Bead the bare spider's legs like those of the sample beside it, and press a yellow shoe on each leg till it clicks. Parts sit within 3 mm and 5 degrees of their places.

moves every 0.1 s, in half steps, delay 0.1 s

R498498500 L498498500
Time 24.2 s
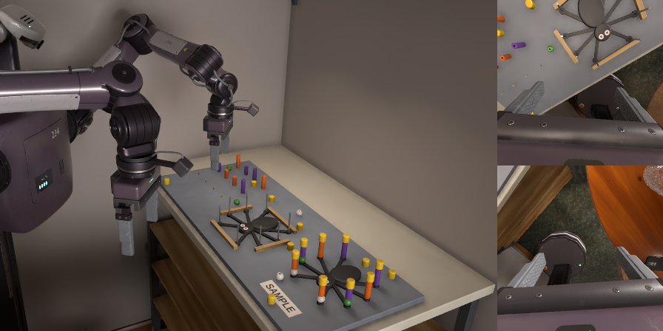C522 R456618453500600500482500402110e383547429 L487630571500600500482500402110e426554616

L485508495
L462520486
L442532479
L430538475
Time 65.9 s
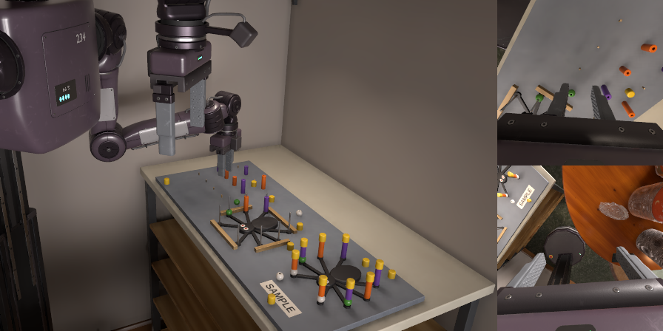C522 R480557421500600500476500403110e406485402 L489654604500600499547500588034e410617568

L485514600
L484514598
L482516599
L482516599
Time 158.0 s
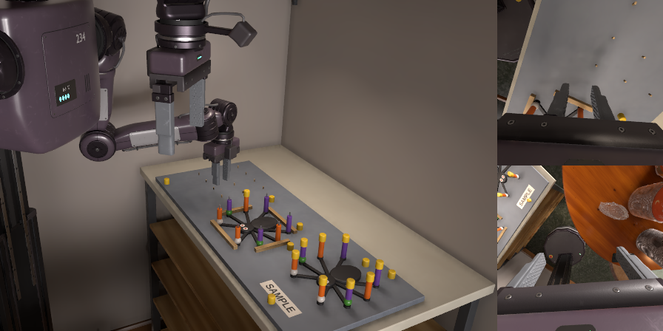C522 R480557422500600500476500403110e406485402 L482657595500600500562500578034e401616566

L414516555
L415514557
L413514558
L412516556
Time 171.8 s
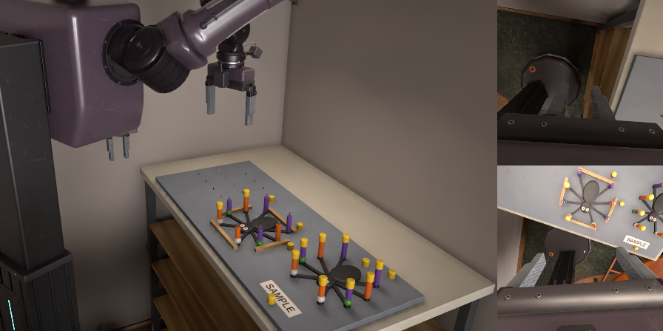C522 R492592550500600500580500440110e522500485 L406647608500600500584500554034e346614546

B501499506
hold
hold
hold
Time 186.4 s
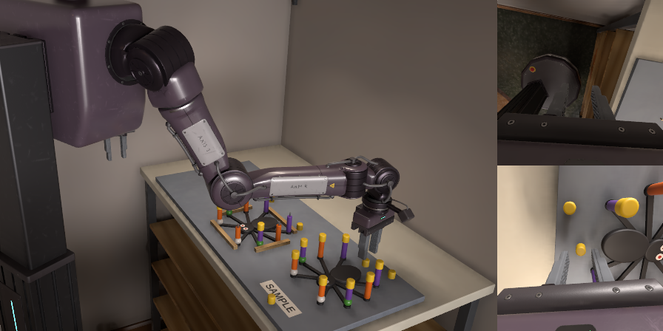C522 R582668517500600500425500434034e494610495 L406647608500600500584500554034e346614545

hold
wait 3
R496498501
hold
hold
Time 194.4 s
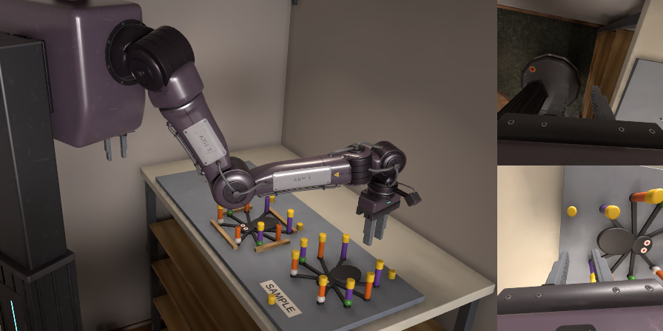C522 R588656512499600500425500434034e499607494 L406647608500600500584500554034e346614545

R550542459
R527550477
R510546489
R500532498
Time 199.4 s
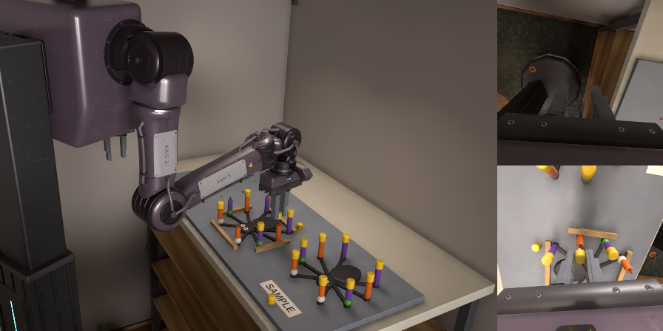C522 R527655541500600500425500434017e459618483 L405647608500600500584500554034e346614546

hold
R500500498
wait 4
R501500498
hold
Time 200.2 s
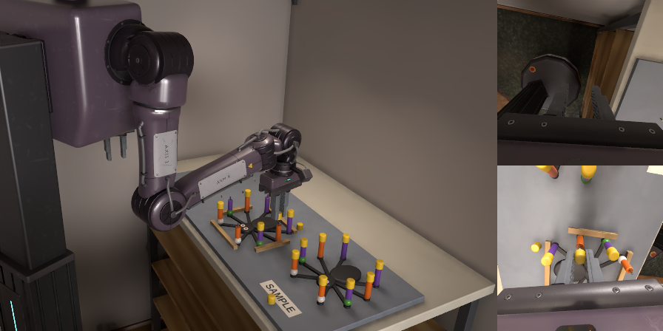C522 R527655541500600500425500434017e459618483 L405647608500600500584500554034e346614546

R500498498
hold
hold
R501504496
R503508493
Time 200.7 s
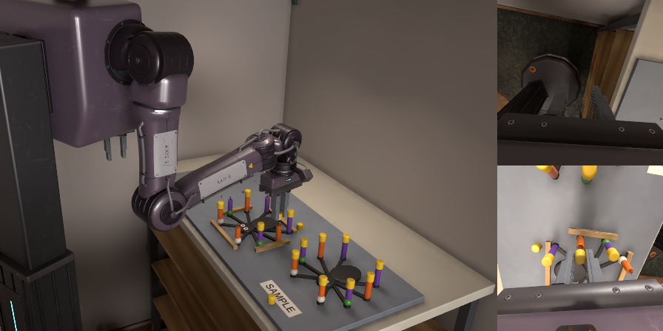C522 R527656541500600500425500434017e459618483 L405647608500600500584500554034e346614546

R503512493
R503512493
R501512496
R500512498
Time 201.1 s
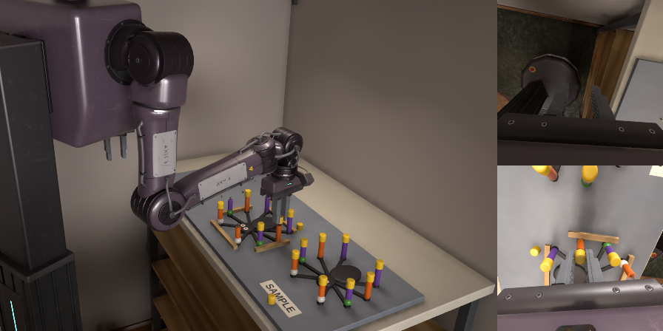C522 R528658540500600500425500434017e458618483 L405647608500600500584500554034e346614546

R498508499
hold
hold
hold
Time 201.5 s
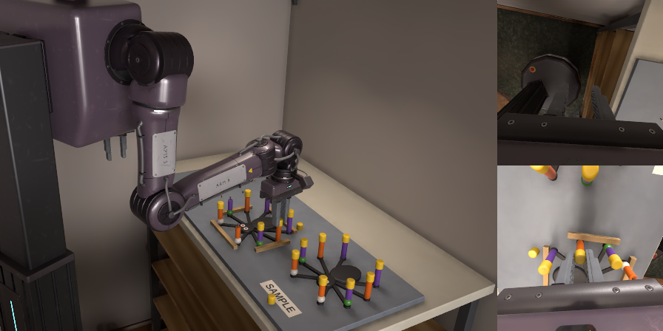C522 R528660540500600500425500434017e458618483 L405647608500600500584500554034e346614546

R500500498500500500517
hold
hold
hold
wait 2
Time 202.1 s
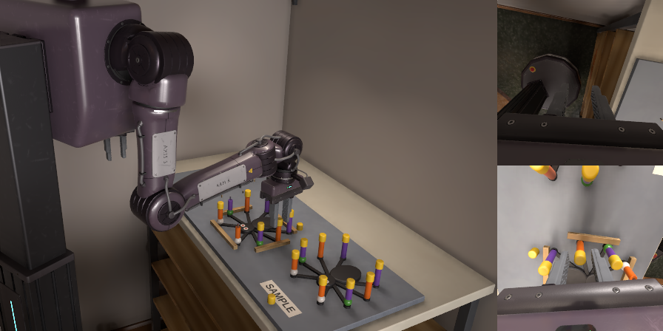C522 R528660540500600500425500434034e458618483 L405647608500600500584500554034e346614546

hold
Re510500491
Re519498485
Re523498484
Re525498486
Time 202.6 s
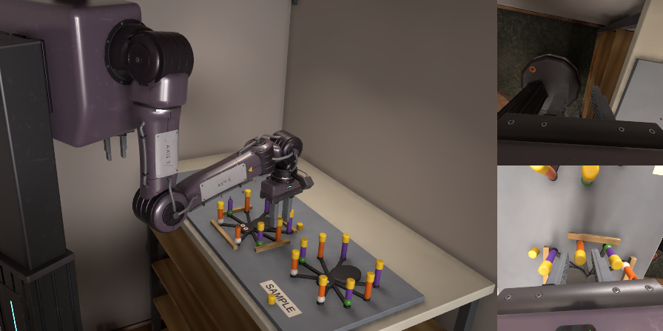C522 R528660540500600500425500434034e461618480 L405647608500600500584500554034e346614545

Re528498487
Re530498489
Re531498491
Re533496492
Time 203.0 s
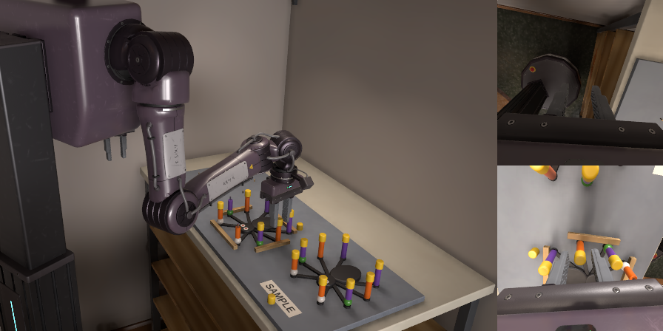C522 R528660540500600500425500434034e467617478 L405647608500600500584500554034e346614545

R500496498e535494492
R499476496e536494487
R498454492
R496458472500502500500
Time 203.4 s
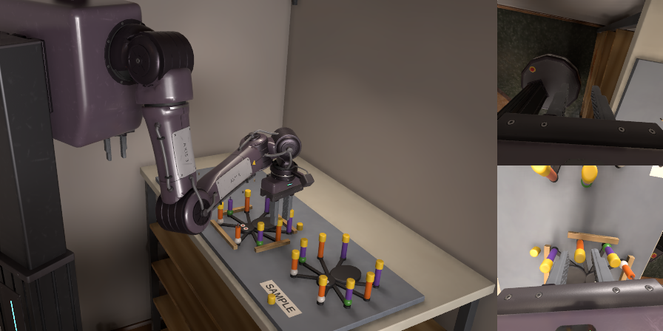C522 R528655539500600500425500434034e475616474 L405647608500600500584500554034e346614545

R492478448500506500500
R490498424500510500500
R489514410500510500500
R487522402500510500500
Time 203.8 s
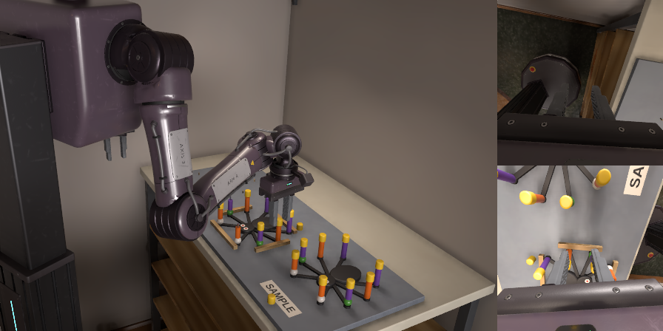C522 R527653527500600501422501438034e471615467 L405647608500600500584500554034e346614545

R487522402498510500500
R487522402498512500500
R489524402500512500500
R490524404500510498500
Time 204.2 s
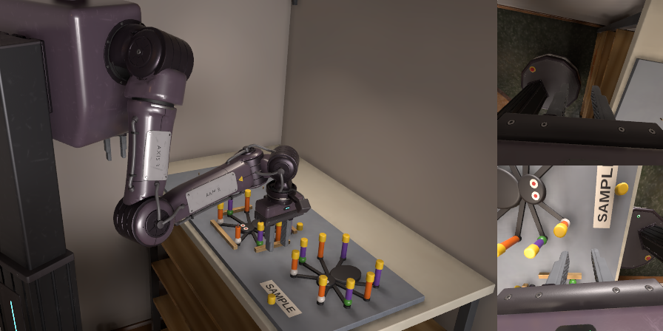C522 R524659503500600501416500445034e451613461 L405647608500600500584500554034e346614546

R488524404498510499500
R489522410498510500500
R491522420498508500500
R493526442e484504535
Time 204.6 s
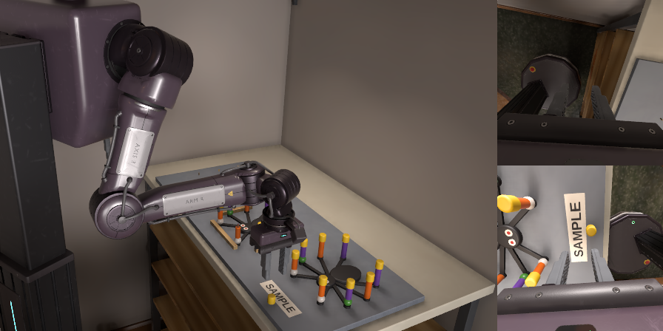C522 R522664483500600500413500451034e440613469 L405647608500600500584500554034e346614546

R496528464500502500500e496506534
R498518482
R499506494
hold
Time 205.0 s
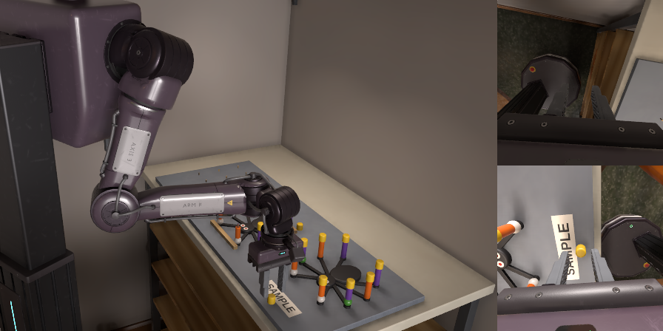C522 R521668478500600500412500452034e439614474 L406647608500600500584500554034e346614546

hold
hold
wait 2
Re509500488
Re516500480
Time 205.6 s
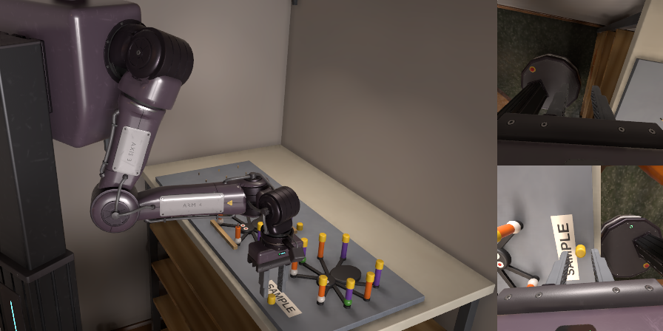C522 R521668478500600500412500452034e439614473 L405647608500600500584500554034e346614546

R500508498
R498522500e506506525
R497526503e506508534
R498520500e507506529
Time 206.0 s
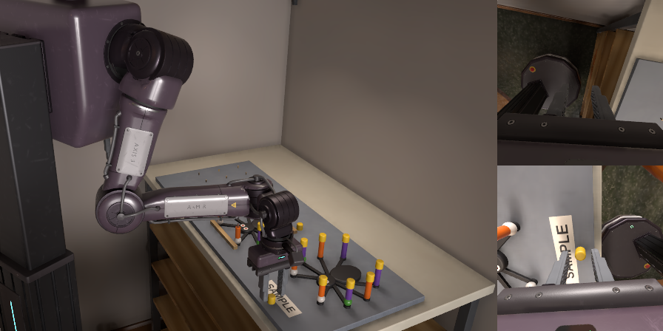C522 R521671478500600500412500452034e441614474 L405647608500600500584500554034e346614546

R498512499e505504519
hold
hold
hold
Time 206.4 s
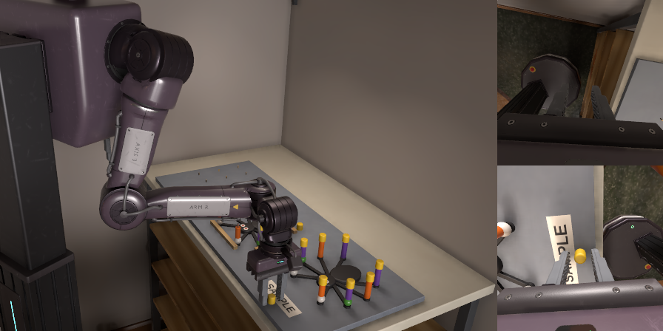C522 R521673479500600500412500452034e442615479 L405647608500600500584500554034e346614546

R500500498500500500466
hold
hold
hold
hold
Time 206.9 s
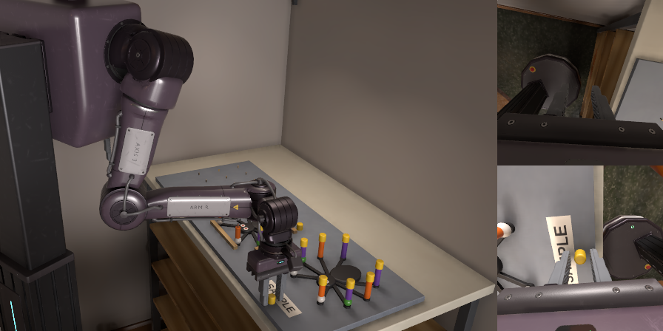C522 R521674479500600500412500452018e442615479 L405647608500600500584500554034e346614546

hold
R496488509
R491468525e488490447
R482460547e482484434
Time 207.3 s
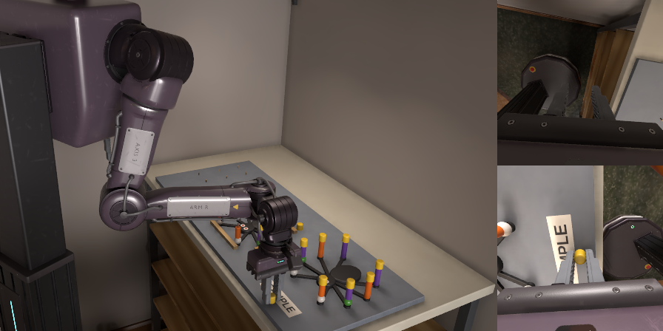C522 R521673479500600500412500452017e442615477 L405647608500600500584500554034e346614546

R470464575e496482431
R466470592e522482429
R465472595e546486432
R467472594
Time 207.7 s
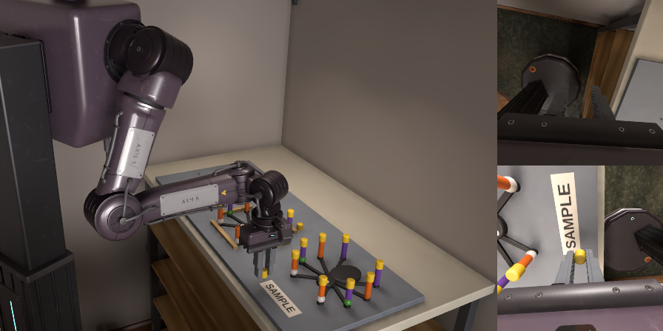C522 R515665494500600499412500452017e442611461 L405647608500600500584500554034e346614546

R465470595
R465470595
R465470597
R468470592
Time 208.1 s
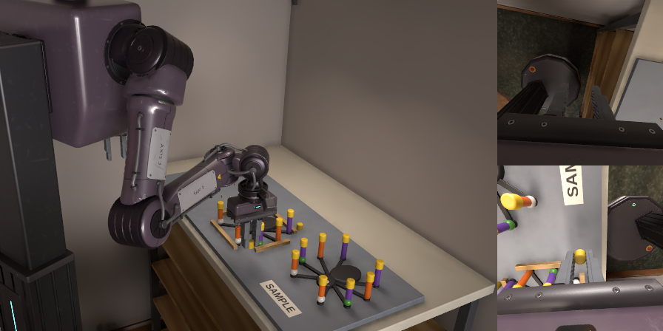C522 R507658517500600499412500452017e464609451 L405647608500600500584500554034e346614546

R473474585
R479484569
R487498548
R492504529
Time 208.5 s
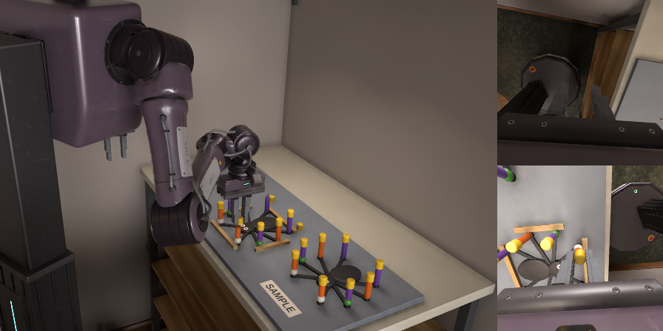C522 R501655534500600499412500452017e474611457 L405647608500600500584500554034e346614546

R496504511
hold
R500500498
hold
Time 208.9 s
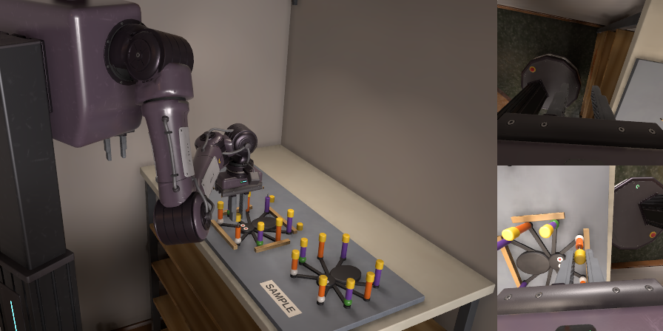C522 R500655536500600500412500452017e474611458 L405647608500600500584500554034e346614546

hold
R501504498
R503508493
R502510491
R503510493
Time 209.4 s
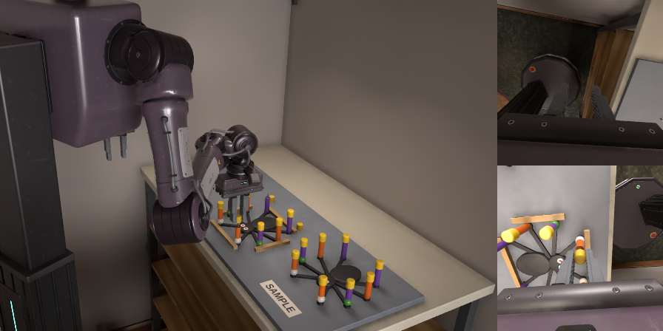C522 R501657536500600500412500452017e472612458 L405647608500600500584500554034e346614546

R501508496
R500506500
hold
hold
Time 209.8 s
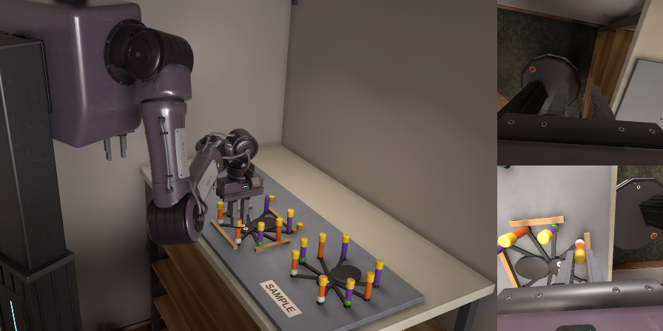C522 R501659535500600500412500452017e471612459 L405647608500600500584500554034e346614546

hold
R498502499
R498506499
R498506499
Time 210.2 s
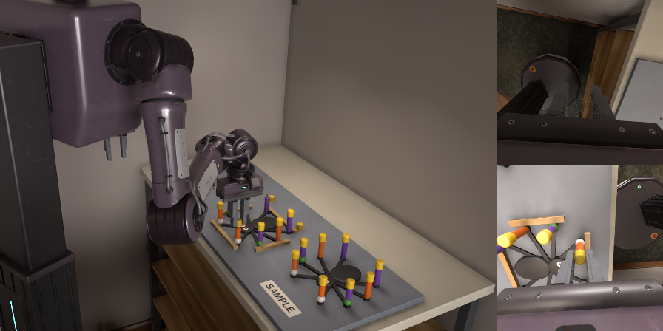C522 R501659535500600500412500452017e470612459 L405647608500600500584500554034e346614546

hold
hold
hold
R498498499500500500517
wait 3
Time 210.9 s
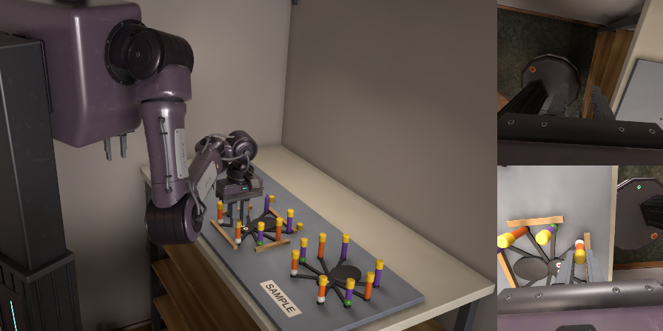C522 R501660535500600500412500452017e470612459 L405647608500600500584500554034e346614546

hold
hold
R500486500
R503460503
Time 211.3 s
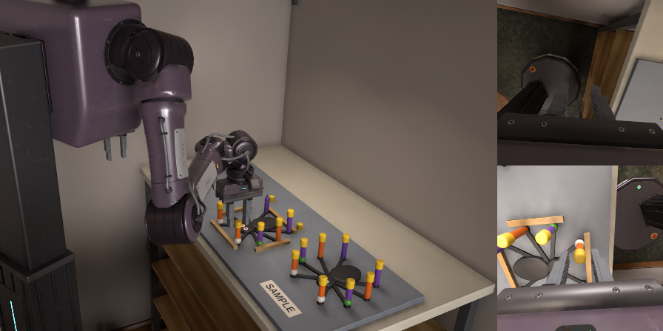C522 R501659535500600500412500452034e470612459 L405647608500600500584500554034e346614546

R509450520
R517458545
R526476568
R531496581
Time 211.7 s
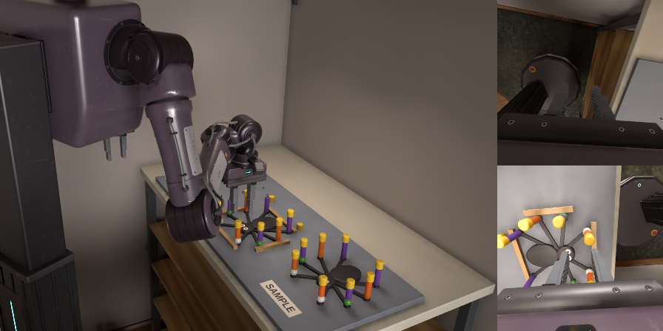C522 R504650542500600500412500452034e479612462 L405647608500600500584500554034e346614546

R533508589
R534512591
R533512589
R533510589
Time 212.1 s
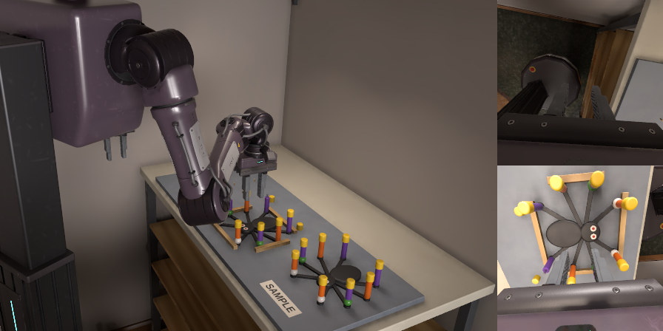C522 R512653565500600499412499452034e482615487 L405647608500600500584500554034e346614546

R535510588
R535512588
R535514588
R535516586
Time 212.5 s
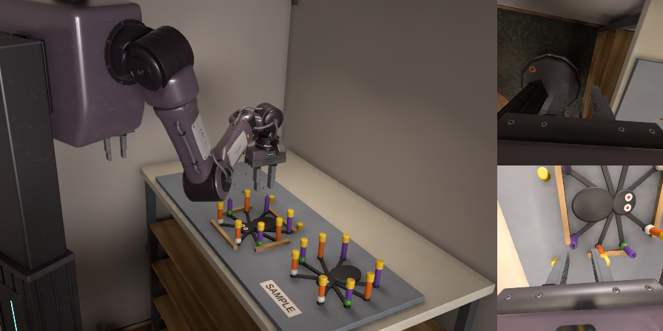C522 R520656584499600499412499452034e482611509 L405647608500600500584500554034e346614545

R531526577
R522542557
R512548534
R505546513
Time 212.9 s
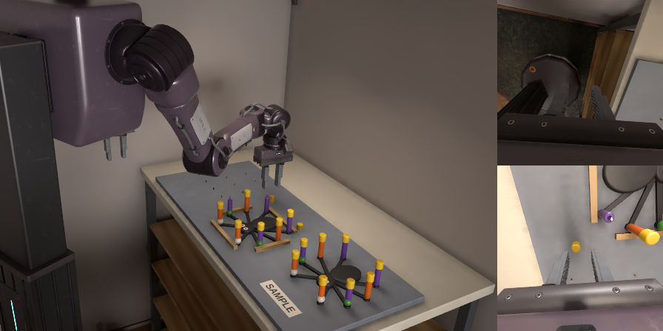C522 R525664598499600499412499452034e479605525 L405647608500600500584500554034e345614545

R500532502
R499514496
hold
hold
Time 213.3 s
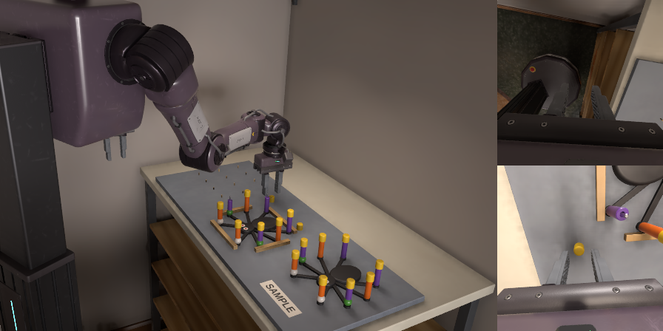C522 R525668599500600500412500452034e478604526 L405647608500600500584500554034e345614545

hold
hold
hold
R501498496
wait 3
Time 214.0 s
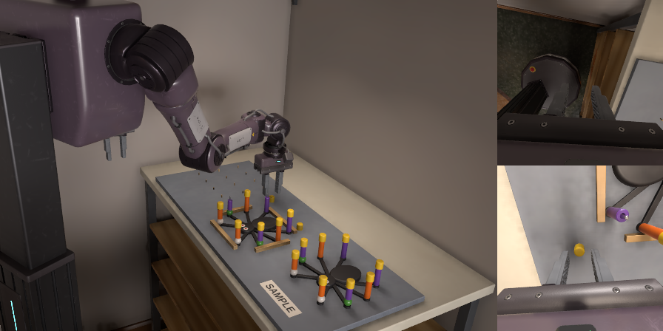C522 R526668598500600500412500452034e478604526 L405647608500600500584500554034e345614545

R501514498
R501528498
R500526500
R500516500
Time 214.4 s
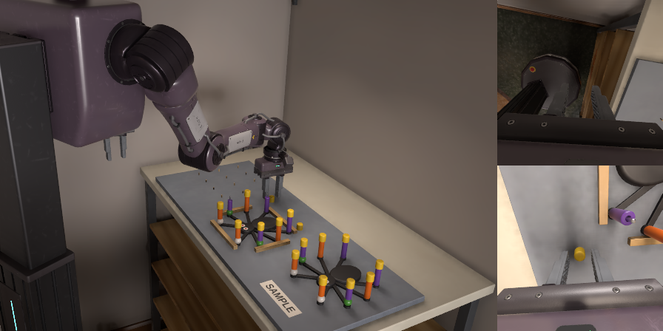C522 R526672598500600500412500452034e477604527 L405647608500600500584500554034e345614545

hold
hold
R499498496
hold
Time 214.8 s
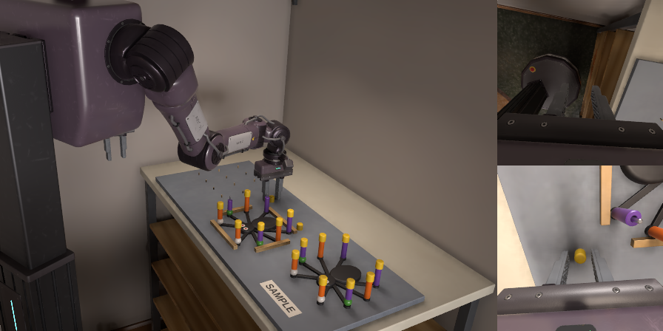C522 R526673599500600500412500452034e477603528 L405647608500600500584500554034e345614545

R501498498500500500466
R501498498
hold
hold
hold
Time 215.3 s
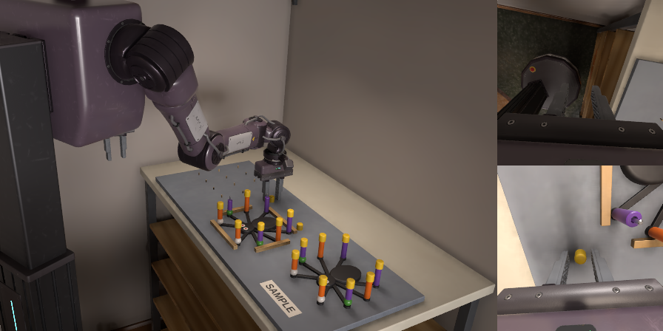C522 R526673599500600500412500452034e477603528 L405647608500600500584500554034e345614545

hold
hold
hold
R500494498
R500468498
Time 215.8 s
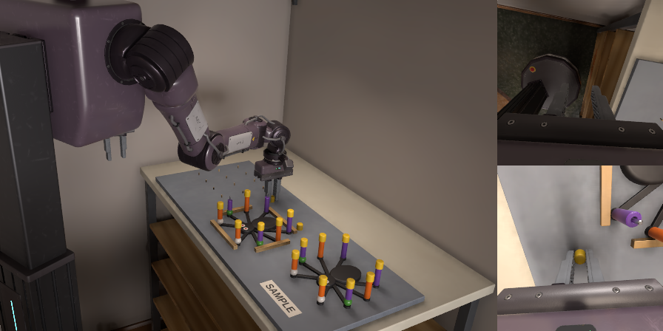C522 R526673598500600500412500452017e477603528 L405647608500600500584500554034e345614545

R497440495
R486422485
R469418472
R447436457
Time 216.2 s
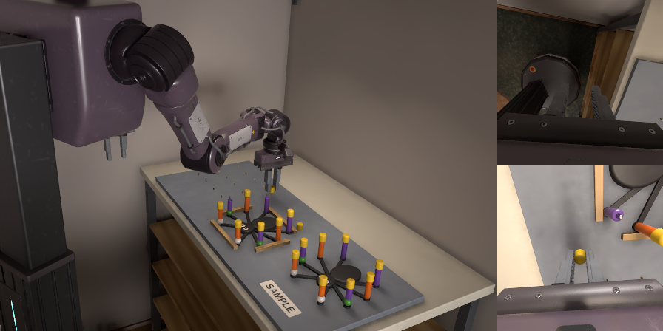C522 R524660597500600500412501452017e480607521 L405647608500600500584500554034e345614545

R429462445
R417482437
R415494436
R422500438
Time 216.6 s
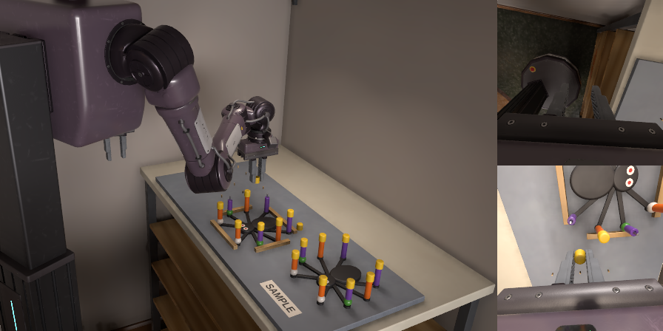C522 R508652585500600501412501452017e483612504 L405647608500600500584500554034e346614545

R431504444
R447510457
R464514471
R483510488
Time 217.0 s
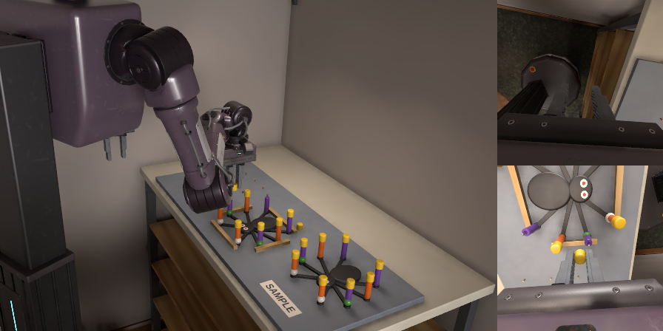C522 R495654575500600500412500452017e483614493 L405647608500600500584500554034e346614545

R495506497
R500502498
hold
hold
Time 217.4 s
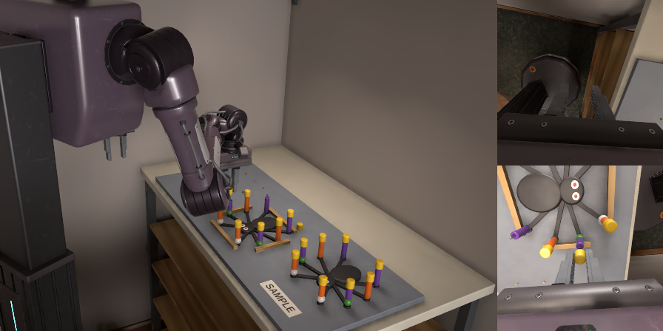C522 R494655574500600500412500452017e482615493 L405647608500600500584500554034e346614545

R501504494
R502510491
R504512491
R503510493
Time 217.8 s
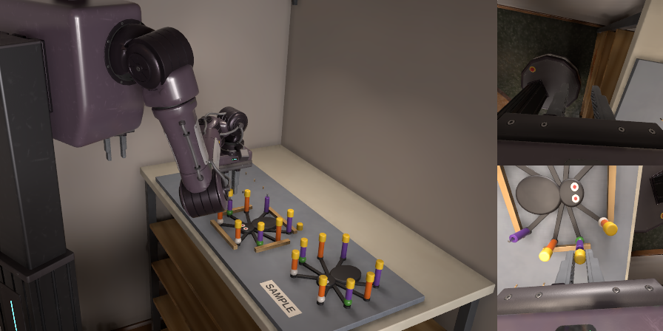C522 R494657573500600500412500452017e481615492 L405647608500600500584500554034e346614545

R501512498
R500516498
hold
hold
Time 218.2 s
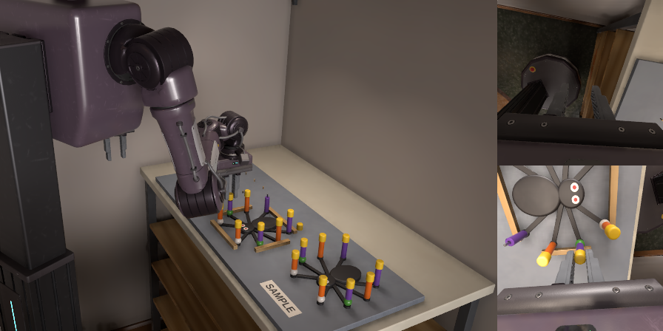C522 R494660573500600500412500452017e479615492 L405647608500600500584500554034e346614545

hold
R500498498500500500518
hold
hold
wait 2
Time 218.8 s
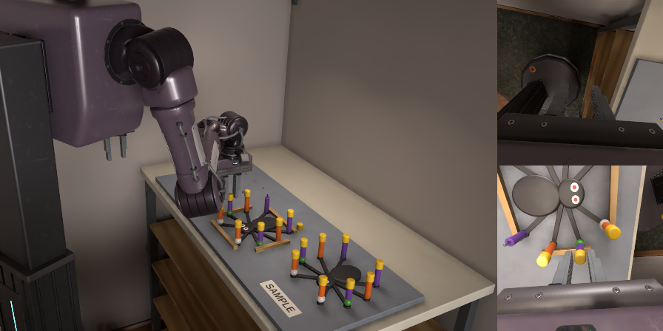C522 R494659573500600500412500452034e479615492 L405647608500600500584500554034e346614545

hold
hold
Re489502498
Re478506495
Re476506493
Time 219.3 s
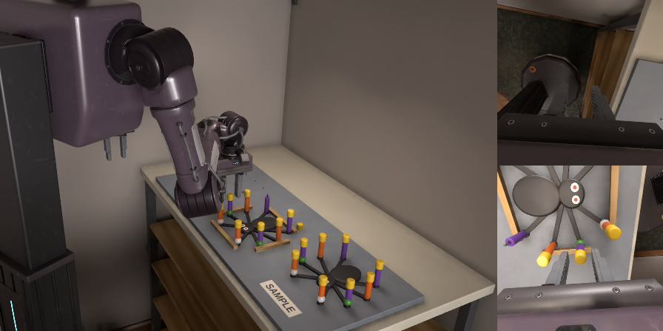C522 R495659573500600500412500452035e478616491 L405647608500600500584500554034e346614545

R498500499e478504493
R500484500502490500500e485502495
R501458498502474500500e501500496
R520452491500458500500e508500498
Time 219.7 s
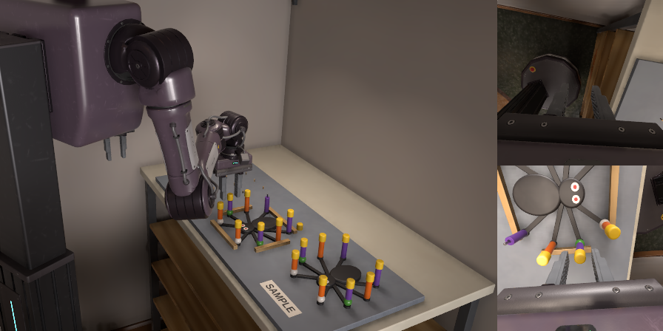C522 R494657573500600500415500447035e475617489 L405647608500600500584500554034e346614545

R551470482500448500500
R578486475500444500500
R594496472500440500500
R601500468500438500500
